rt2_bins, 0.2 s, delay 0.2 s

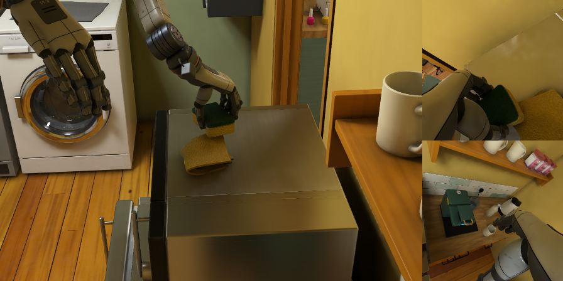R 436 43 327, 0 0 -100, 100 0 0, 96, tips 15 -12 123, 21 106 124, 4 106 125, -13 107 122, -28 104 102. L 332 463 62, 1 0 -100, -49 -87 -1, 47, tips 16 -11 124, 21 -74 126, 4 -73 125, -13 -70 122, -28 -70 109. Camera 1088 -380 700, -58 63 -52, 74 67 -2

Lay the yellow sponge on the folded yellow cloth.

0 128 128 128 128 128 128 0 128 128 128 128 128 128 128 128 128 128 128 128 128 128 128 128 128 126 128 128 128 169 128 128 128 128 128 128 128 128 128 128 128 128 128 128 128
